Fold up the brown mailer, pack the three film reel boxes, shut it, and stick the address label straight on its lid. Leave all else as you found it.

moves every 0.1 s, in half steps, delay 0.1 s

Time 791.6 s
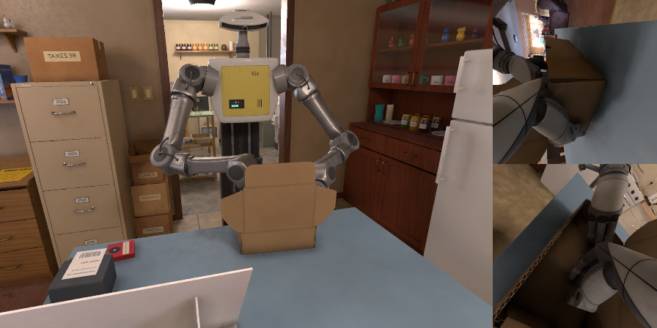C518 R510632459481595477598521504021t516532634i525569635m507569635r489570632e423582513 L549631460512566426599501517007t517462633i524440633m506437633r489434630e612585573

Ri507524503 Lt501485495
Lt501485495
Lt501485495
Lt501485495
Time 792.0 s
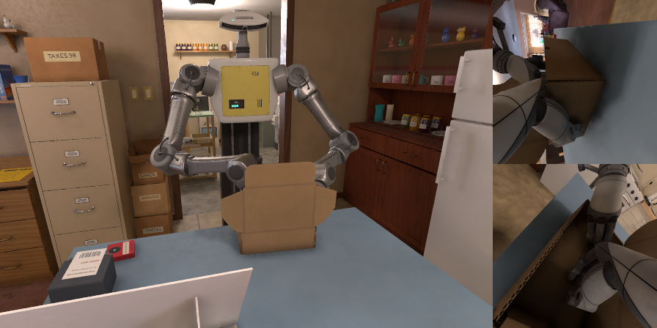C518 R510632459481595477598521504021t516532634i525569635m507569635r489570632e423582513 L549631460513566426599501517007t517462633i524440633m506437633r489434630e612585573

Lt501485495
Lt501485495
Lt501485495
Ri507525502 Lt501487496
Lt500495499i500501500
Lt500501500i500499500
Lm500499500r500499500
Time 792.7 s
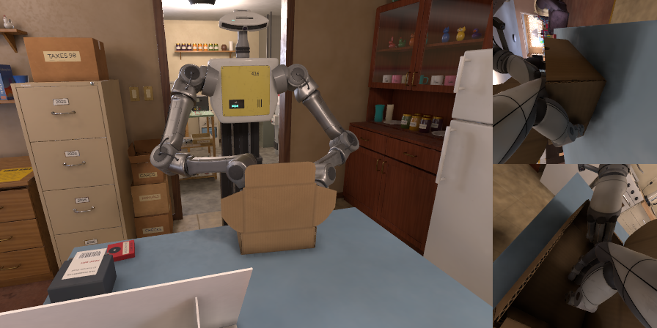C518 R510632459481595477598521504021t516532634i525569635m507569635r489570632e423582513 L549632460512567426599501517008t516463633i524441633m506437633r489434630e612585572

Li500498500m500498500r500498500
Lt500499499
Lr500499500
Lr500501500
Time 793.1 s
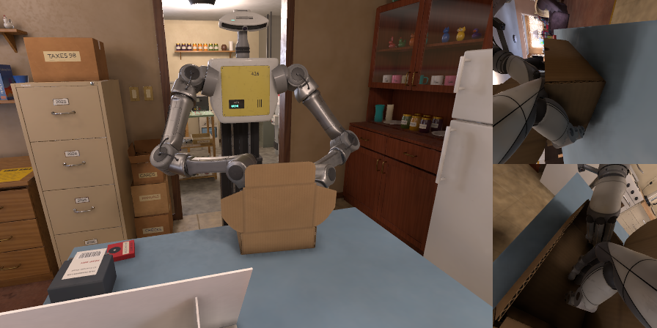C518 R510632459481595477598521504021t516532634i525569635m507569635r489570632e423582513 L548632460511567427599501516013t516465633i524439633m506435633r489432630e612585572

L507524493r500501500
Lt500497500
Ri506524503
hold
Ri506523503 Lt501497499
Rt500498500i506525502m500501500r500501500 L507522493i500499500m500499500r500499500
Rt499495500i506529501m500505500r500505500 L506488499492504501500t500502499i500494500m500495500r500495500
Rt499492500i506534500m500508500r500508500 L507442507494510501500t499508500i501489501m500491501r500491501
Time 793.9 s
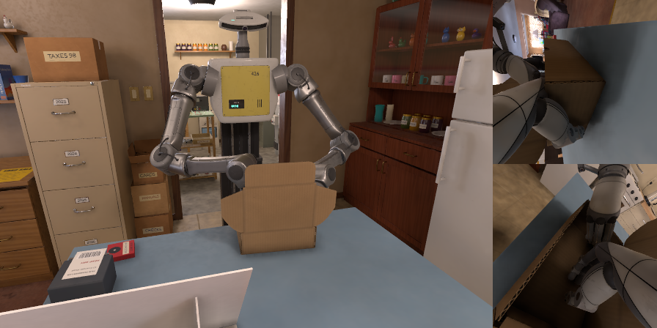C518 R510632459481595477598521504026t515529634i525569634m507572635r489573632e423582513 L549630461511567427599501515016t516465632i524435633m506432633r489430630e614584572

Rt498490500i506539499m500510500r500510500 L506402513501510504500t498510501i501488502m500491502
Rt498489500i506546498m500511500r500511500 L502388523513508508500
Rt498489500i506549497m500511500r500511500 L504404521521500516500i500496501m500497501r500498500e556428473
Rt498489500i505551496m500511500r500511499 L512426514527494521500i500498501e542440479
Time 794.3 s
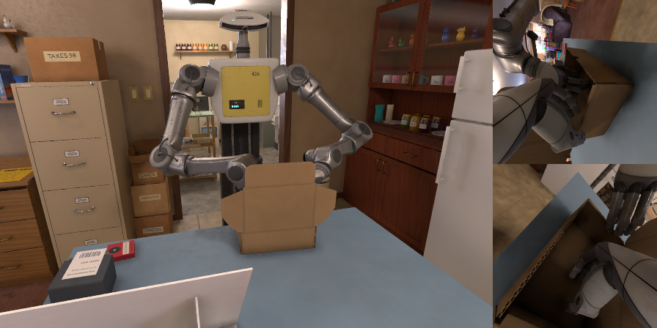C518 R509632459481595477598521505050t513516634i525578634m507586635r489587632e422582513 L550609465503575434599507513034t514475634i525425635m506424635r489423631e626570567

Rt498489500i504550494m500511500r500511499 L519446506528488525500
Rt498489500i503548493m500511500r500511500 L522460502526486527500i500499500
Rt498489499i503549490m500511500r500511500 L522468500524484527500
R499528504t498489499i503548489m500511500r500511500 L525472498524484527500
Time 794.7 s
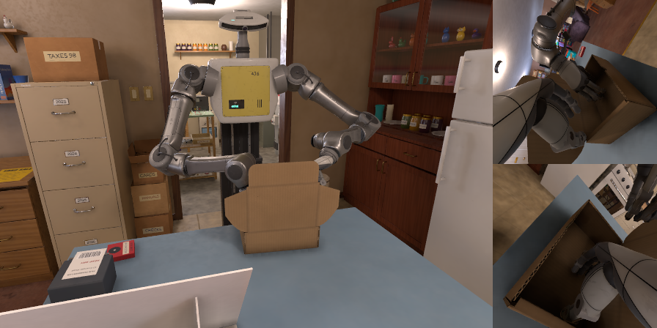C518 R509631459482596478598520505072t511506634i524590634m507599635r489599631e422582513 L553602466496585447595520524035t514475634i525424635m506424635r489423631e632562566

R500494502499502506500t498487499i503546489 L525476498524482527500
R498450502499506506500t498486499m499506500e506492489 L525478498522482526500
R500406498499506506500i501499501m499502500 L522478500522482526500
R497386504499506504500t500499500i499477510 L522474504522482526500
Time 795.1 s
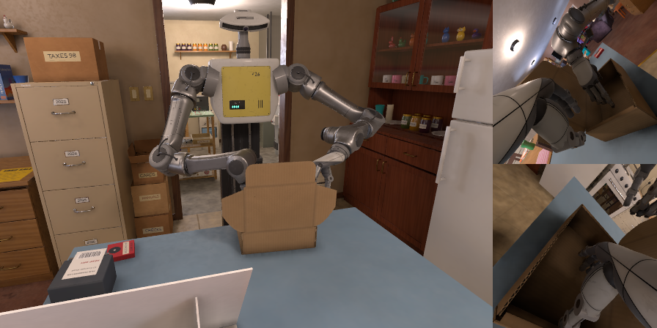C518 R510619459479595479598522502104t509493633i527629627m506607635r489606631e422581511 L559597466483591462584534543035t514475634i525423635m506424635r489423631e636558568

R477392504502502500500t500502500i498475510 L520476504522482526500
R451406503507500495500t500503500i499483505 L520480502522482526500
R422434502512494492500i499493502 L520480500522482526500
R398464502516490489500t500501500 L520482500522482524500
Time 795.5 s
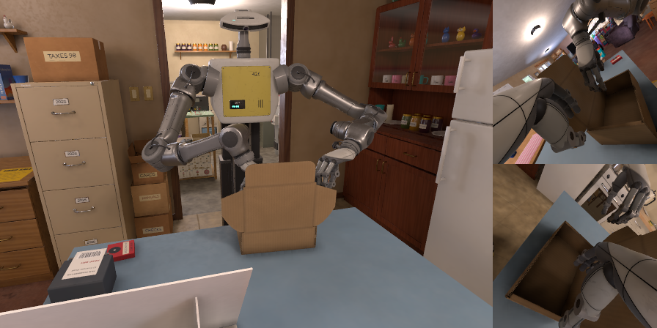C518 R501603460483597482598518504095t510496634i525607635m506607635r489606631e414574507 L562593466471591472571540557035t514475634i525423635m506424635r489423631e638554570

R386482504517486487500 L520480500522482524500
R383488505517486485500e411482533 L520480502520482526500
R384490503519486487500e421480533 L522480502520482526500
R384492501519486487500 L524482502522482526500
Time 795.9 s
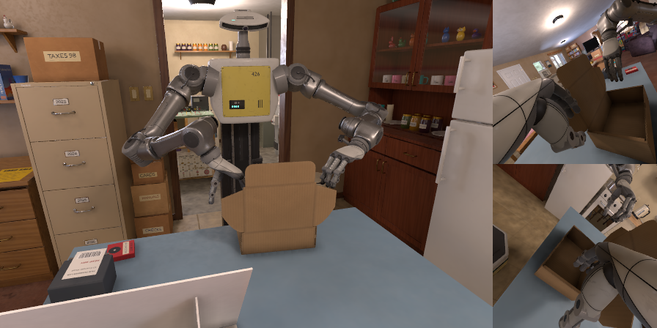C518 R478600461494600492599507515095t510496634i525607635m506607635r489606631e395570514 L567589466457588481555542572035t514475634i525423635m506424635r489423631e640552573

R385494496514488490500 L524482500522482526500
R384500491509490494500 L522482500522482526500
R387502486507492497500 L520482502522482524500
R388504480504492499500 L522482502522482524500
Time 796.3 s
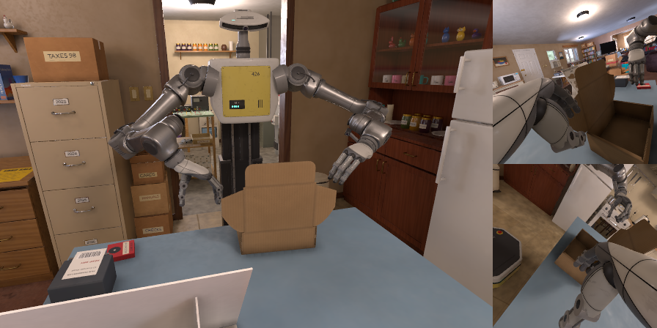C518 R455600459500600499597500523095t510496634i525607635m506607635r489606631e381564519 L571584466442581488537538585035t514475634i525423635m506424635r489423631e641550575

R390506476502492500500 L524482502522482526500
R390508476500492500500 L524482502522482526500
R392506477500494502500 L522482504520482526500
R392506477500494502500 L522482504520482526500
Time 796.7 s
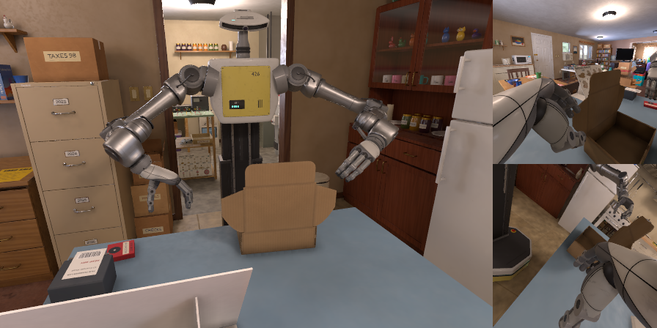C518 R431602453500600500596500528095t510496634i525607635m506607635r489606631e374557522 L576580467429570492518529594035t514475634i525423635m506424635r489423631e643549578

R392506477500492502500 L524482504522482526500
R392506477500494502500 L524484504522482526500
R394512477500494502500 L522484502522482526500
R398520478500494502500 L522484504522482526500
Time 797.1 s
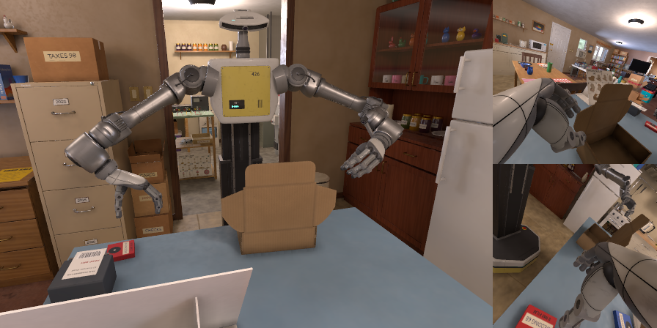C518 R409604448501600500594499533095t510496634i525607635m506607635r489606631e371552521 L580576467418556492500515599035t514475634i525423635m506424635r489423631e644547582

R426548485500494502500 L522482504522482524500
R457578492 L522482504520482524500
R484568499 L515488505513488517500
R496528499
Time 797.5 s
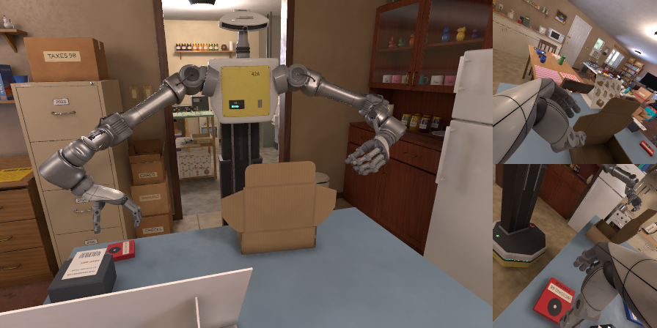C518 R397617446501600500594499535095t510496634i525607635m506607635r489606631e375554518 L584573467411544489487500599035t514475634i525423635m506424635r489423631e646544585

hold
L500498502500500502500
hold
L500498502500500500500
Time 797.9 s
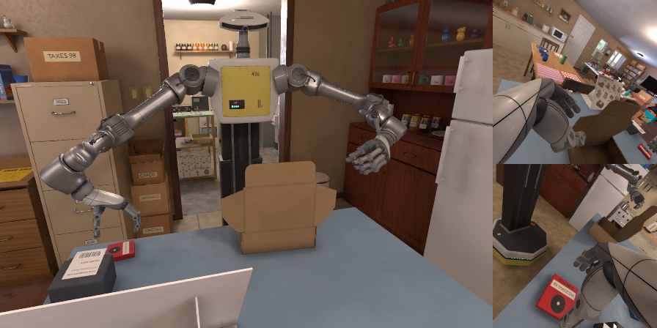C518 R397617445500600500593500536095t510496634i525607635m506607635r489606631e375554518 L584572467410542488487500599035t514475634i525423635m506424635r489423631e646544585

hold
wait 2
R501498504
R501496504 L499498506
R499496504
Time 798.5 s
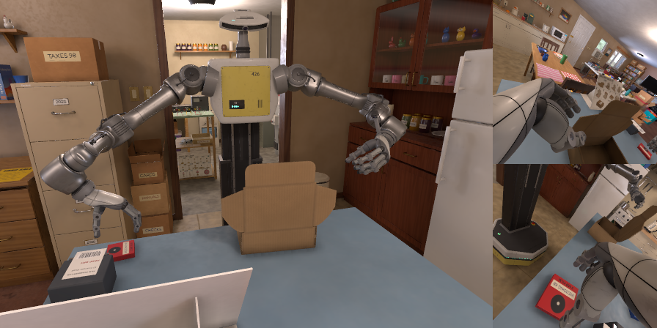C518 R398617445500600500593500536095t510496634i525607635m506607635r489606631e375554518 L584572468410543488487500599035t514475634i525423635m506424635r489423631e646544585

hold
hold
R500502502r500501500
R500522502t500499500i500501500m500501500
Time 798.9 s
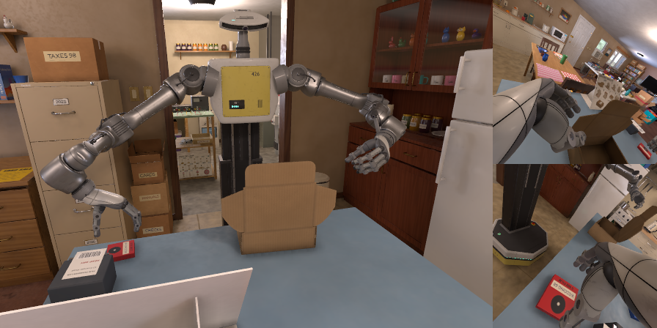C518 R397617446500600500593500536095t510496634i525607635m506607635r489607631e375554518 L584572468410543488487500599035t514475634i525423635m506424635r489423631e646544585

R500542502500498500500r500501500
R500552502
R500552500
R500552502
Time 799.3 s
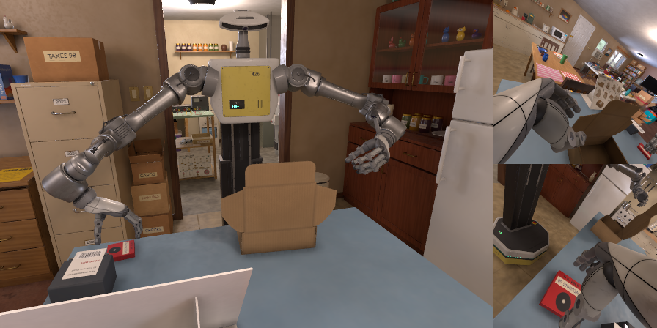C518 R397626446500600500593500536097t509495634i525608635m506607635r489607631e379558517 L584572468410543488487500599035t514475634i525423635m506424635r489423631e646544585

R501550504
R499530504
hold
R500500502
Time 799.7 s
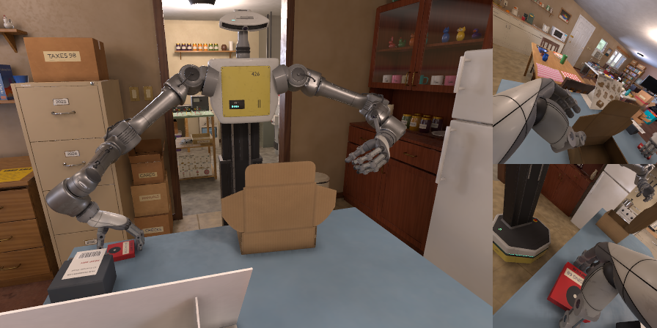C518 R397634446500600500593500536097t509495634i525608635m506608635r489607631e382560515 L584572468410543488487500599035t514475634i525423635m506424635r489423631e646544585

hold
Rt500502500i500498500m500498500r500498500 L500498502
Rt501505500i500494500m500495500r500495500
Rt501505500m500494500r500495500
Rt501505500i500495500r500495500
Rt501505500i500495500m500494500r500495500
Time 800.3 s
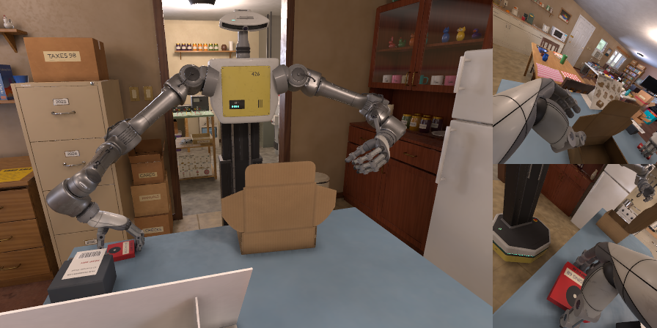C518 R398634446500600500593500536086t510501634i525601635m506604635r489602631e382560515 L584572468410543488487500599035t514475634i525423635m506424635r489423631e646544585

Rt501505500i500494500m500494500r500495500
Rt501505500i500494500m500494501r500495500
Rt500501500i500499500m500494501r500495500
Rr500499500
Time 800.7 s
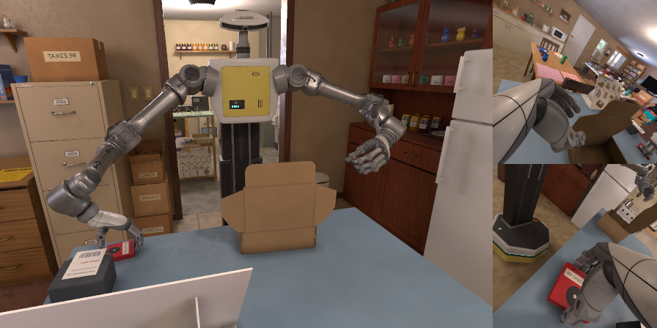C518 R397634446500600500593500536079t511504634i525597635m506600635r489597631e382560515 L584572468410543488487500599035t514475634i525423635m506424635r489423631e646544585

Rm500495500
Rm500495500
Rm500495500
Rm500495500
Ri500499500m500500501
Rt500509500i500495500m500498500r500499500
Rt501516500i500492500m500496500r500498500
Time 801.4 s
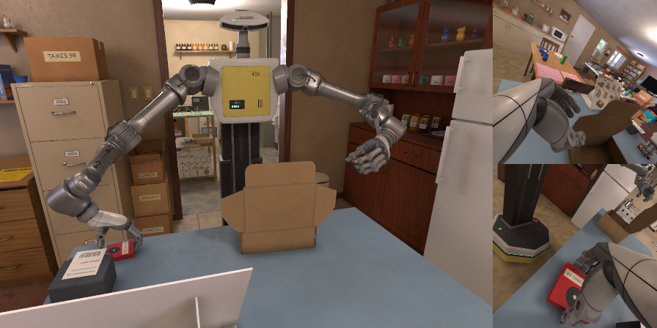C518 R397634446500600500593500536078t511503634i525597635m506597635r489597631e382560515 L584572468410543488487500599035t514475634i525423635m506424635r489423631e646544585

Rt501520500i500489501m500494500r500497500
Rt501519500
Rt501519500i499488500m500492500
Rt501519500r500496500
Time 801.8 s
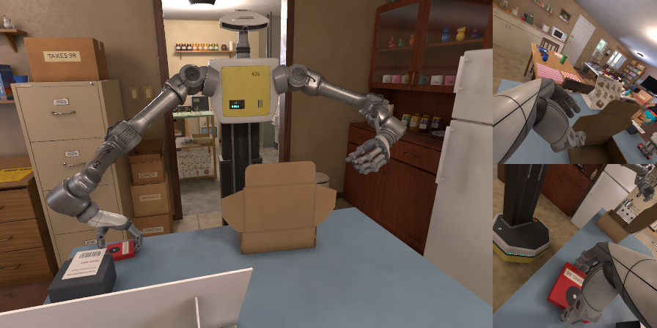C518 R397634446500600500593500536075t511505634i525596636m506597635r489597631e382560515 L584572468410543488487500599035t514475634i525423635m506424635r489423631e646544585

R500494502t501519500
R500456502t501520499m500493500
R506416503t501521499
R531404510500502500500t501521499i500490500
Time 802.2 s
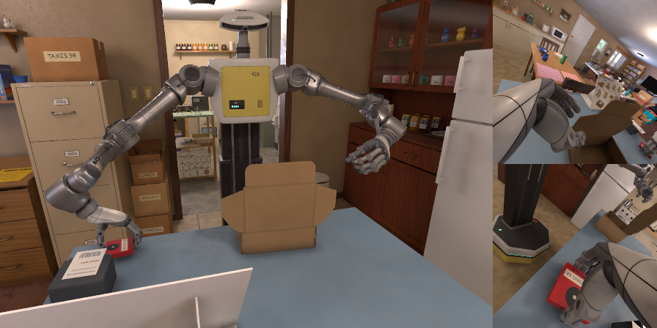C518 R398626445500600500593501536075t511504634i525595635m506596635r489596631e378558518 L584572468410543489487500599035t514475634i525423635m506424635r489423631e646544585

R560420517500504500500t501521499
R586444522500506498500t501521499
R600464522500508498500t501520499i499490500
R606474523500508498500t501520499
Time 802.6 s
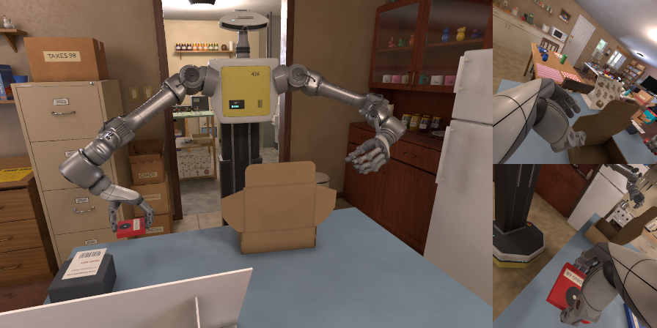C518 R414613449499600499595501532075t511504634i525595635m507596635r489596631e374558522 L584572468410543488487500599035t514475634i525423635m506424635r489423631e646544585

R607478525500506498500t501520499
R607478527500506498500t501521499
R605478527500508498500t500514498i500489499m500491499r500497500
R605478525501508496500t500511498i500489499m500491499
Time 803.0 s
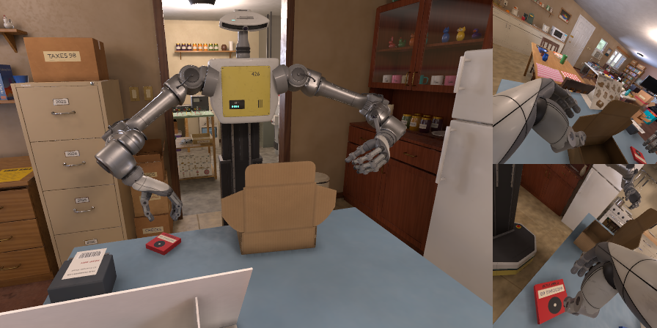C518 R436609454499600500596501527044t515526633i524583635m506588635r489593631e378563523 L584572468410543489487500599035t514475634i525423635m506424635r489423631e646544585

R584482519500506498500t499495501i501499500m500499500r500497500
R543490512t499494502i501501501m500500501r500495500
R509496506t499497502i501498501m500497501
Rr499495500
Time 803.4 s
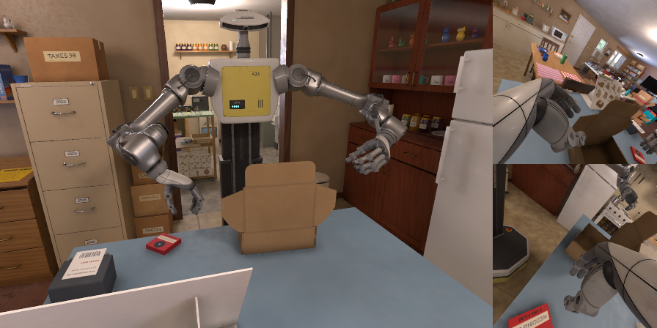C518 R447607457499600500597501525041t514524634i525579636m506584635r489587631e381565522 L584572468410543488487500599035t514475634i525423635m506424635r489423631e646544585

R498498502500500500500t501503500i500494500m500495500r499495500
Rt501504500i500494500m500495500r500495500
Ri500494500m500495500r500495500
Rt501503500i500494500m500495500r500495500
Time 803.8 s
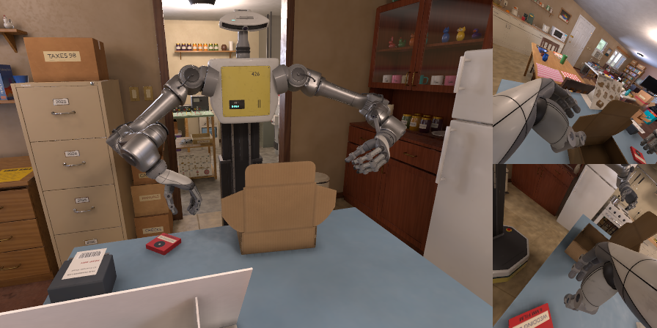C518 R447607457499600500597501525029t515529634i525571636m506577635r489582631e381565521 L584572468410543488487500599035t514475634i525423635m506424635r489423631e646544585

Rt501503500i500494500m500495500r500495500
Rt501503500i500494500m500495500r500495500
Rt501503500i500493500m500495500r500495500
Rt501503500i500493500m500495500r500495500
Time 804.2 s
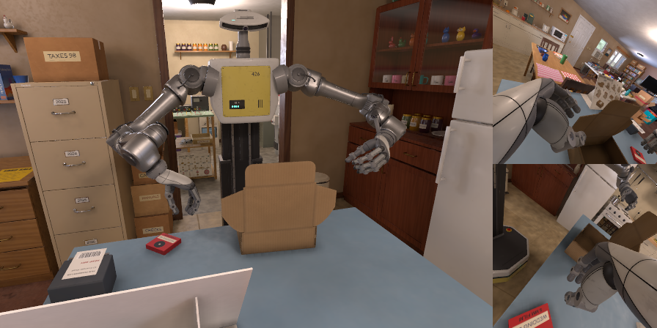C518 R447607457499600500597501525018t516532634i525564636m506570635r489575631e381565521 L584572468410543488487500599035t514475634i525423635m506424635r489423631e646544585

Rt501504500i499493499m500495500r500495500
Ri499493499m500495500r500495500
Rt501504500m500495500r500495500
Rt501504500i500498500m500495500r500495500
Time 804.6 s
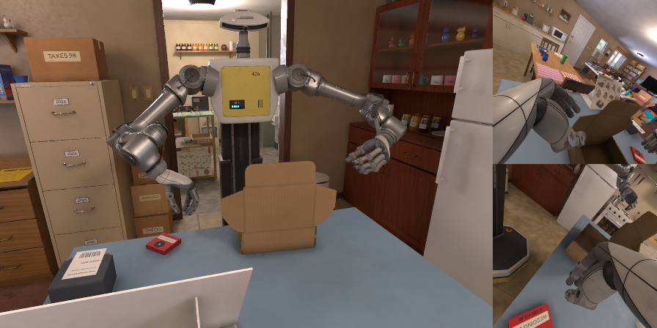C518 R447607457499600500597501525006t516537634i524555635m506563636r489568631e381565521 L584572468410543488487500599035t514475634i525423635m506424635r489423631e646544585

Rt501504500m500495500r500495500
Rt501504500m500494500r500495500
Rt500499500i500506500m500501500r500497500
R493502503500506500500t499495500i500511500m500506500r500502500
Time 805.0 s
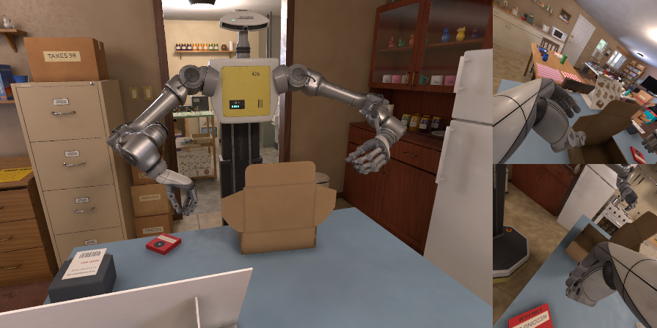C518 R447607457499600500597501525000t517541634i525556635m506558636r489563631e381565521 L584572468410543488487500599035t514475634i525423635m506424635r489423631e646544585

R489504502500514500500t499491500i500513500m500511500r500507500
R486506501498516500500t498490500i500513500m500511500r500510500
R486506499498516500500t498489500i500511500m500511500r500511500
R486506499500518498500t498489500i500511500m500511500r500511500
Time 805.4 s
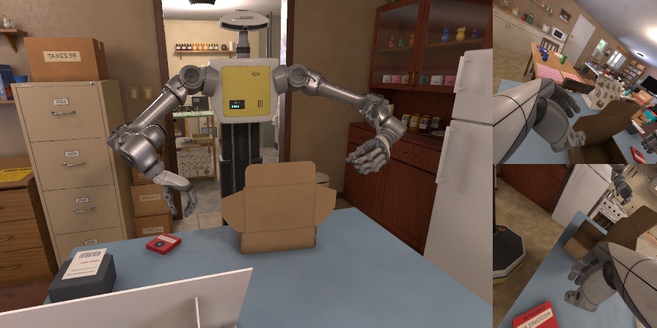C518 R445608456499600500599501514027t515529634i525572635m506572636r489573631e379566525 L584572468410543488487500599035t514475634i525423635m506424635r489423631e646544585

R486506499500518500500t498489500i500511500m500511500r500511500
R486506501500518500500t498489500i500511500m500511500r500511500
R486508501500516500500t498489500i500511500m500511500r500511500
R486506499498516500500t498489500i500511500m500511500r500511500
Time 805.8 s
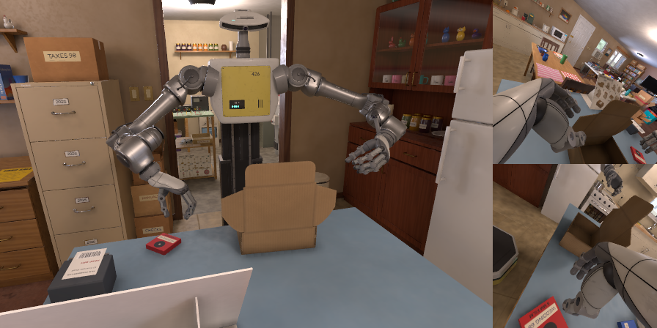C518 R441610456499600500600501500058t513514634i525588635m506588636r488589631e377567529 L584572468410543488487500599035t514475634i525423635m506424635r489423631e646544585

R486506501498516500500t498489499i500511500m500511499r500510500
R487506502500518500500t498489499i500511500m500511499r500510500
R487508502500518500500t498489500i500511500m500511500r500511500
R488508500500516500500t498490500i500510500m500510500r500511500
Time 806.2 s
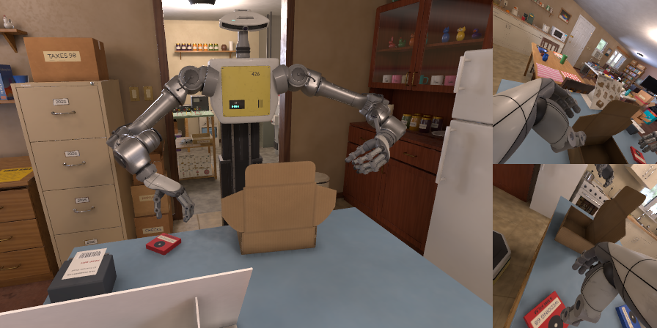C518 R439611456499600500599501489083t511501634i525601635m506601635r488601631e375569533 L584572468410543488487500599035t514475634i525423635m506424635r489423631e646544585

R486506499498516500500
R486506501498518500500i500503500
R486506501500518500500t500499500
R487506502500516500500
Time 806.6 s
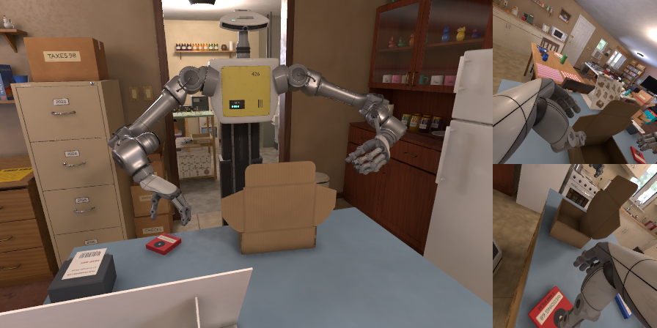C518 R436613455499600500597501476096t510495634i525607635m506607635r488608631e374570537 L584572468410543488487500599035t514475634i525423635m506424635r489423631e646544585

R488506500500516500500
R488506500500516500500
R486506501498516500500
R486508501498518500500
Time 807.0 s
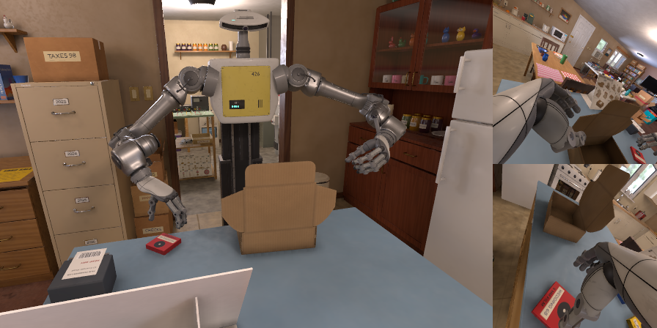C518 R434615455500600500594500465096t509495634i525607635m506607635r488608631e373572540 L584572468410543488487500599035t514475634i525423635m506424635r489423631e646544585

R486506501500518500500
R488506500500516500500
R488506500500516500500
R492504501
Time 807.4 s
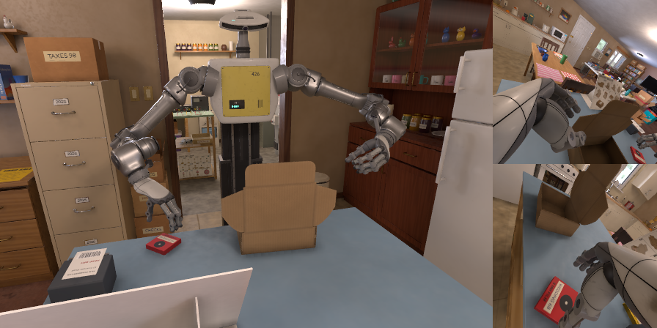C518 R431616455500600500588500453096t509495634i525607635m506607635r488608631e373573544 L584572468410543488487500599035t514475634i525423635m506424635r489423631e646544585

R496500501498504500500
hold
hold
R498522502
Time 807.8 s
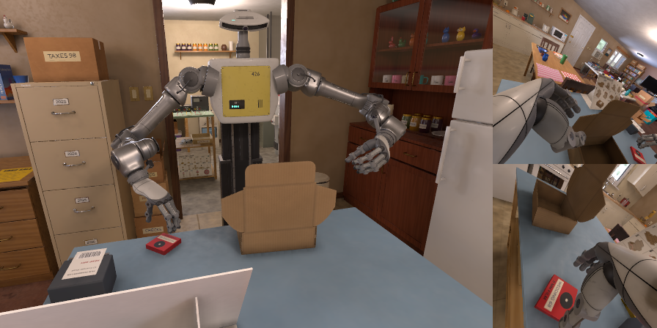C518 R430617455500600499588500452096t509495634i525607635m506607635r488608631e373574545 L584572468410543488487500599035t514475634i525423635m506424635r489423631e646544585

R498544500
R498556500
R496554499
R496554501
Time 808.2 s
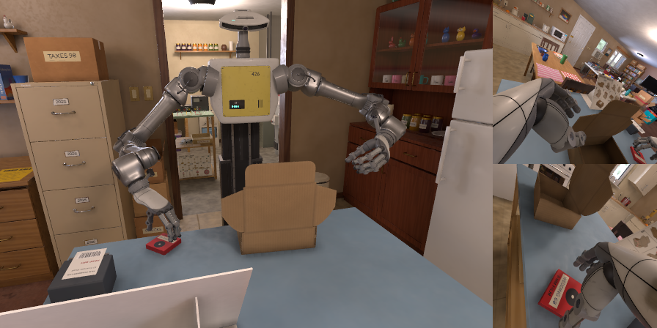C518 R430629454500600500588500452096t509495634i525607635m506607635r488608631e376577546 L584572468410543488487500599035t514475634i525423635m506424635r489423631e646544585

R500550502
R499530504
hold
R500500502
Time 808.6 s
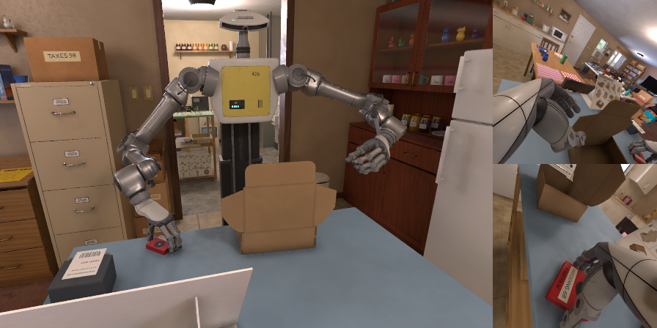C518 R430634454500600500588500452096t509495634i525607635m506607635r488608631e377579546 L584572468410543488487500599035t514475634i525423635m506424635r489423631e646544585

hold
Rt500502500i500498500m500498500r500499500
Rt501505500i500495500m500494500r500495500
Ri500495500
R498500502t501504500i500495500m500494501r500495500
Rt501505500i500495500m500494501r500495500
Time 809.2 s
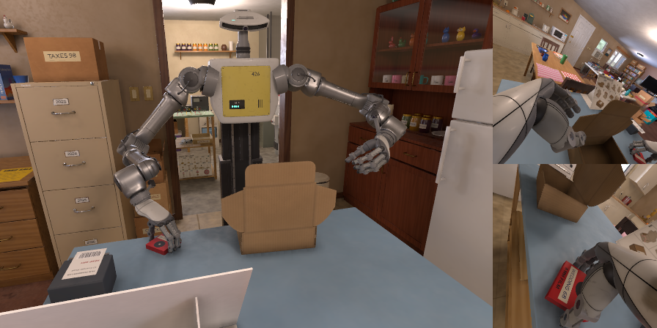C518 R430634454500600499588499452085t510501634i525601635m507602635r488602631e378579546 L584572468410543488487500599035t514475634i525423635m506424635r489423631e646544585

Rt501505500i500495500r500495500
Rt501505500i500495500m500495500r500495500
Rt500501500i500499500m500495500r500495500
R500498502m500495500r500495500
R500480502i500501500m500495500r500501500
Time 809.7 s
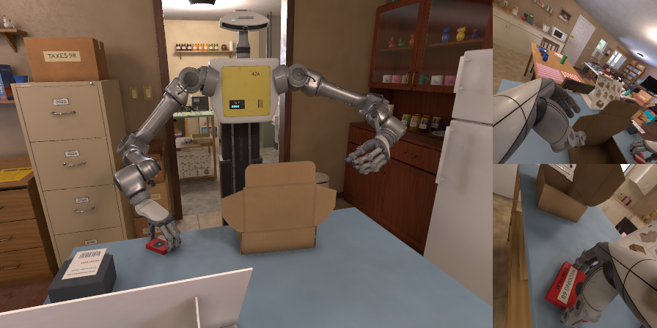C518 R430634454500600499588499452078t511503634i525598635m507597635r488596631e378579546 L584572468410543488487500599035t514475634i525423635m506424635r489423631e646544585

R498462502t500501500m500499500r500501500e495494493
R498450502t501509500i500495500m500499500r500499500
R500452502t501518500i500491500m500497500
R500466502t501523499i499488500m500493499r500497500
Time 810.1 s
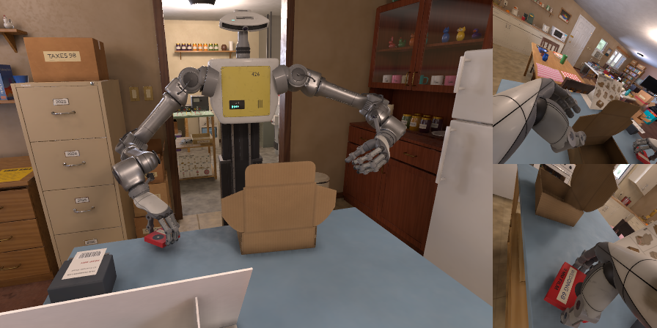C518 R430626454500600499587500452076t511504634i525596635m507597635r488597631e375577546 L584572468410543488487500599035t514475634i525423635m506424635r489423631e646544585

Rt501521499
Rt501522499i499487500m500491499r500496500
Rt501522499
Rt501522499
Rt501522499
Rt501522499
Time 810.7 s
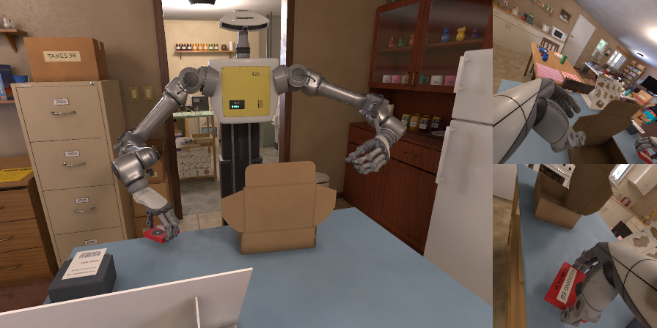C518 R430624454500600500588500452075t511505634i525596635m507596635r488596631e375576546 L584572468410543488487500599035t514475634i525423635m506424635r489423631e646544585

Rt501522499
Rt501523499
Rt501523499
Rt501523499
Rt501523499
R517486505500496500500t500523499
R549464509500486500500t500523499
R575448513500476500500t500523499
R583444515500474500500t500523499
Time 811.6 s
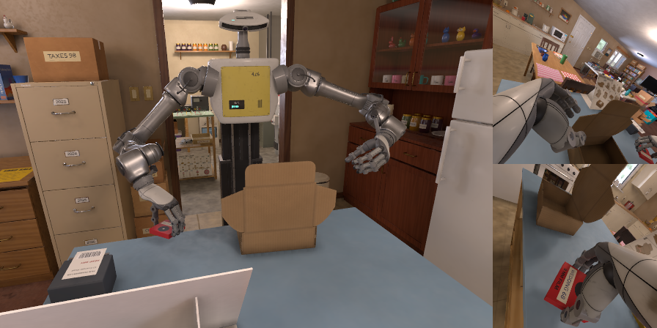C518 R441617456500600499593500462075t511505634i525596635m507596635r488596631e376575541 L584572468410543488487500599035t514475634i525423635m506424635r489423631e646544585

R583446515500474500500t500523499
R585446515500476500500t500523499
R587452514500476498500t500523499e540500446
R591462514502478498500t500523499
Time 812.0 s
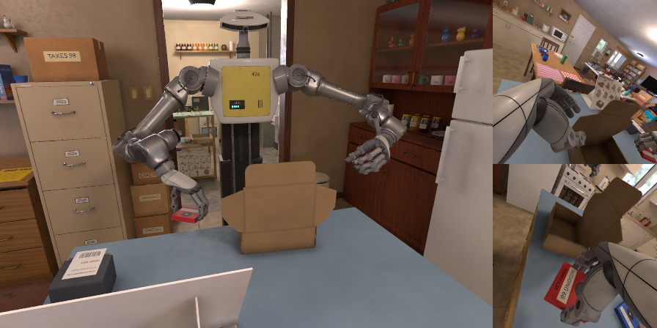C518 R457608458500600499597500477075t511505634i525596635m507596635r488596631e382574531 L584572468410543488487500599035t514475634i525423635m506424635r489423631e646544585

R595474513502480498500t500523499
R596486511500482500500t500523499
R598494510500484500500t500523499
R598496510500484498500t500523499
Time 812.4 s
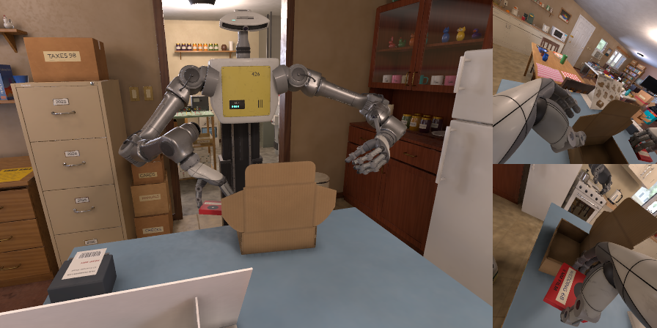C518 R480604461499600500600501492075t511505634i525595635m507596635r488596631e394575520 L584572468410543488487500599035t514475634i525423635m506424635r489423631e646544585

R598496511498484498500t500523499
R598498511498486498500t500523499e578510463
R598498511500486498500t500523499e581508466
R598498510500486500500t500523499
